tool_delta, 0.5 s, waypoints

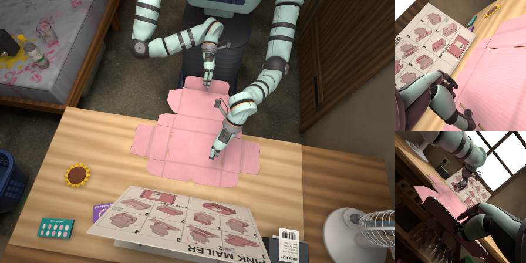R 83 809 565, -6 91 -41, -13 -42 -90, 10, tips 13 38 103, 17 73 108, 3 49 106. L 109 789 267, 0 100 0, 48 0 88, 34, tips 13 -7 93, 12 -71 93, 5 -37 62. Base. Camera 1600, 4 92 39, 100 -5 0

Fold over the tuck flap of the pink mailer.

R500499499500500500490t501512495i500501500m501489495 L500500500500500500501t500500500i500500501m500500500 B500500500
